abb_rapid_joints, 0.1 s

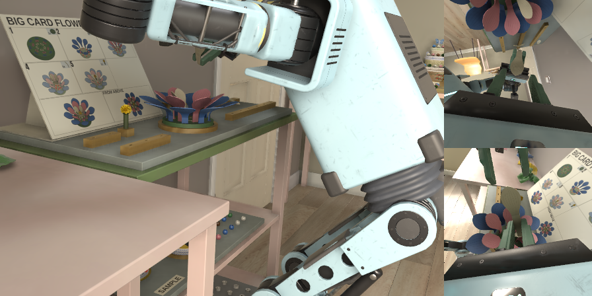R joints 118 47 -81 136 75 -37 -8, 403 5 998, 21 85 -48, 91 2 42, 15. L joints 131 66 -82 142 -75 34 153, 377 76 1060, 22 -87 -45, 91 1 42, 48. Torso joints 344. Base. Camera -244 1119 1085, 44 -86 -25, -88 -47 5
T_ROB_R: MoveAbsJ [117.7,47.3,-80.9,135.9,74.8,-36.9,-8.4], vmax, fine, tool0;
T_ROB_R: g_MoveTo 14.9;
T_ROB_L: MoveAbsJ [131.4,66.4,-82.3,141.6,-74.9,34.0,152.6], vmax, fine, tool0;
T_ROB_L: g_MoveTo 47.7;
Set_torso [343.7];
Set_base [0.0,0.0,0.0];

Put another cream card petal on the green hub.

T_ROB_R: MoveAbsJ [116.7,47.0,-80.6,135.6,73.9,-35.5,-8.0], vmax, fine, tool0;
T_ROB_R: g_MoveTo 12.3;
T_ROB_L: MoveAbsJ [131.5,66.3,-82.3,141.5,-75.2,34.0,152.9], vmax, fine, tool0;
